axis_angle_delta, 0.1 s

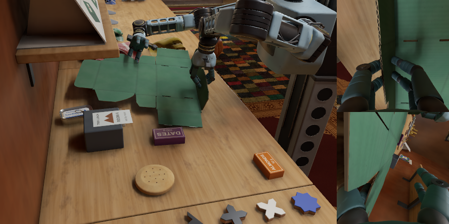R 614 -114 895, 1 98 -20, -41 19 89, 100, tips 19 -58 131, 19 58 131, -19 58 131, -19 -58 131. L 362 66 860, 6 -7 -100, 100 0 6, 0, tips 19 3 130, 19 -10 130, -19 -9 130, -19 4 129. Base. Camera 520 1129 1396, -3 -85 -53, -100 2 3

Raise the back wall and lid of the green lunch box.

right position: 0.0 -0.1 -0.2; rotation: -0.59 -0.08 -0.81 0.1; thumb: 0.0 0.0 0.0; index: 0.0 0.0 0.0; middle: 0.0 0.0 0.0
left position: -0.3 -0.5 -1.8; rotation: 0.86 -0.52 -0.01 4.5; gripper: 0.0; thumb: 0.0 -1.9 -1.2; index: 0.0 2.9 -1.8; middle: 0.0 2.8 -1.7; ring: 0.0 -2.2 -1.4
base: 0.0 0.0 0.0
